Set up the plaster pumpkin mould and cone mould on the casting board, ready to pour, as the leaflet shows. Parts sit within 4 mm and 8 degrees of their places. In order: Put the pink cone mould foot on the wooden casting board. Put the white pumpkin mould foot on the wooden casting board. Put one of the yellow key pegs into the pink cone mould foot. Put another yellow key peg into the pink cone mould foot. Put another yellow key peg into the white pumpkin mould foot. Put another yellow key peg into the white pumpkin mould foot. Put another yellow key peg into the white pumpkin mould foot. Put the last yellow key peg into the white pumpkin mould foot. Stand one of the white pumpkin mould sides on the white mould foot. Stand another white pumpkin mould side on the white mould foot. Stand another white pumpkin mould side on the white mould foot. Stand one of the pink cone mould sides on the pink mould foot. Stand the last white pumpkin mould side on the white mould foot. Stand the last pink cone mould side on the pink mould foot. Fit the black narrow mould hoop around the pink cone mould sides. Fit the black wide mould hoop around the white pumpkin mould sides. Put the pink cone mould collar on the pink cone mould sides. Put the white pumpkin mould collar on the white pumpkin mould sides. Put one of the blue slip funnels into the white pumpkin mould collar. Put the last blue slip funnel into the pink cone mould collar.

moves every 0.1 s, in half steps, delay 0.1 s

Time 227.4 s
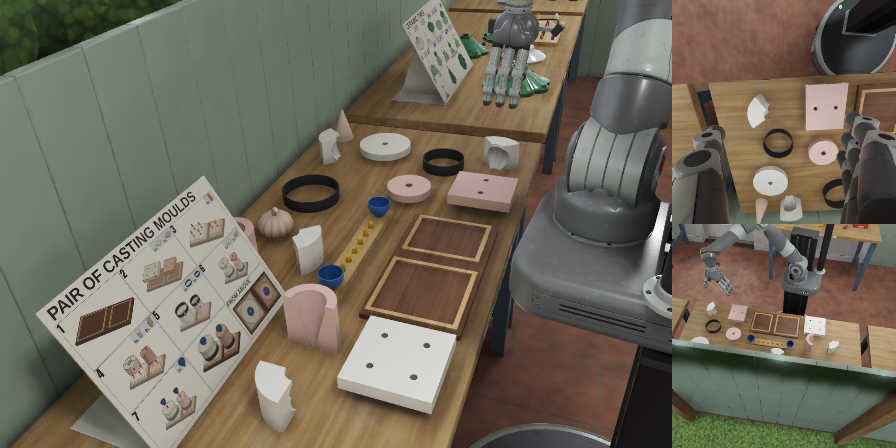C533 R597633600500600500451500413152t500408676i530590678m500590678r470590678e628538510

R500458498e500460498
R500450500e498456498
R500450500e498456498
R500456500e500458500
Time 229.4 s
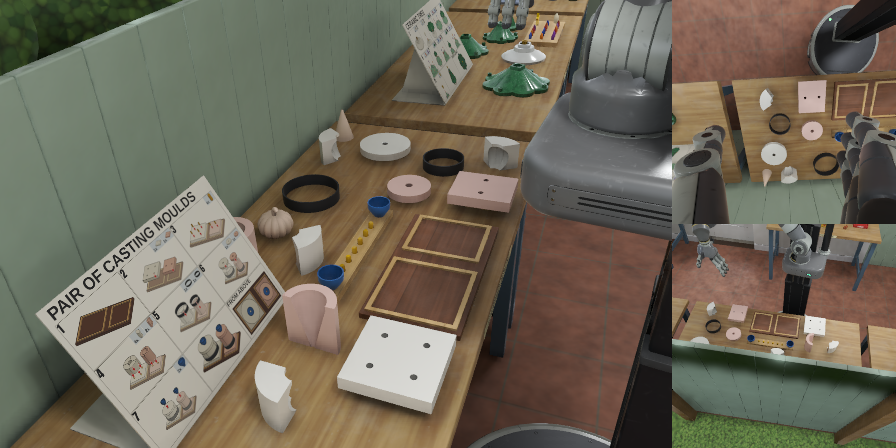C533 R597589600500600500451500413152t500408676i530590678m500590678r470590678e628494510

hold
hold
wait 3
Rt500498499i500502499m500502499r500502499
Rt500490494i500510495m500510495r500510495
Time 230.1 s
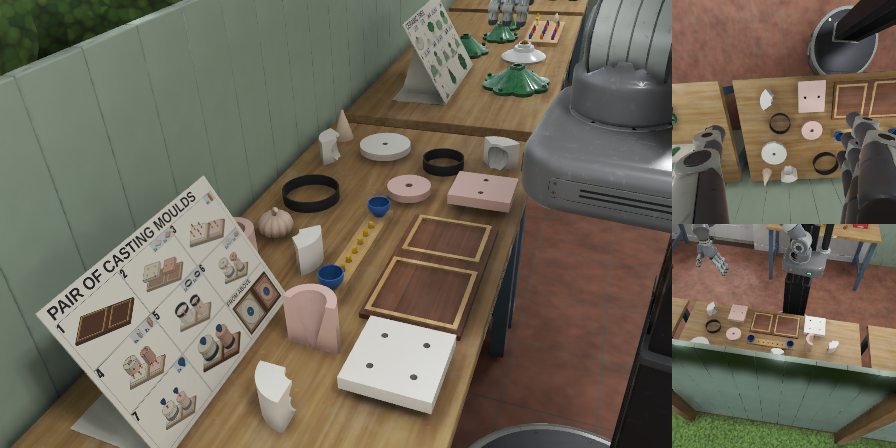C533 R597589600500600500451500413152t500407676i530591678m500591678r470591678e628493510

Rt500481487i500520488m500520488r500520488
Rt500476482i500521486m500521486r500521486
Rt500481485i500519487m500519487r500519487
Rt500488490
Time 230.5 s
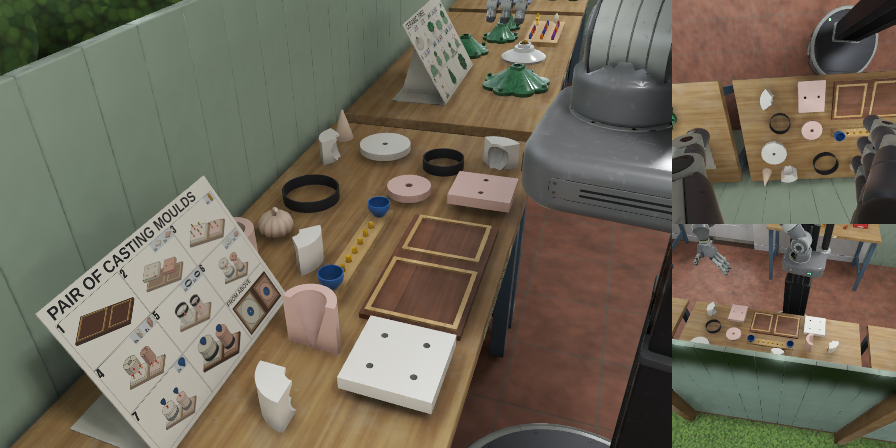C533 R597589600500600500451500413152t500386661i530613664m500613664r470613664e628493510

hold
Ri500502498m500502498r500502498
Rt500501501i500500499m500500499r500500499
R496502492t500510509i500490506m500490506r500490506
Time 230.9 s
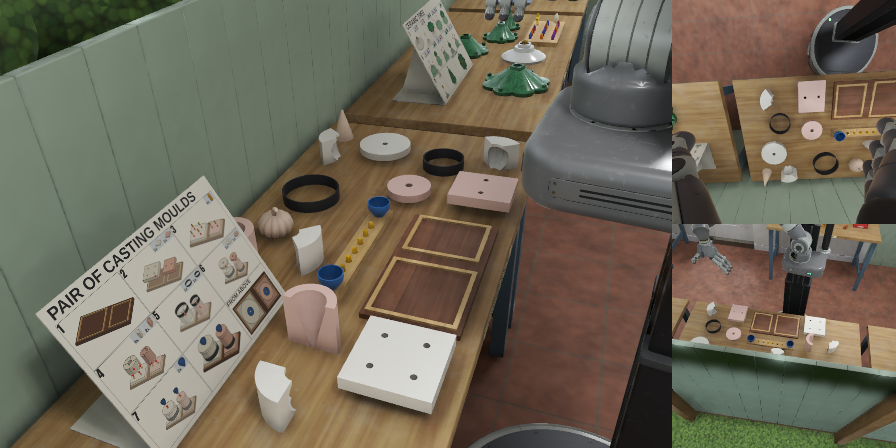C533 R597589600500600500451500413152t500381656i530618660m500618660r470618660e628493510

R489506481t500513511i500487509m500487509r500487509
R477526469500498500500t500513510i500488508m500488508r500488508
R468552456t500514510i500490507m500490507r500490507
R464578450500496500500t500513509i500486509m500486509r500486509
